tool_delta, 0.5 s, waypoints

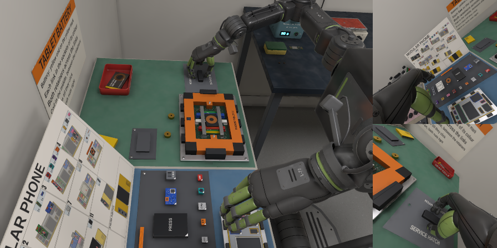R 101 702 933, 0 100 0, -100 0 -5, 30, tips 15 24 124, 23 69 126, 6 69 125, -10 40 66, -21 39 60. L 159 462 245, 0 100 0, 100 0 3, 96, tips 15 12 123, 21 -106 124, 4 -106 125, -13 -107 122, -28 -104 102. Base. Camera 710, 5 73 69, 100 -7 0

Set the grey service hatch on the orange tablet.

R500500500500500500473t500507500i500488500m500490500r500500500l500500500 L500500500 B500500500
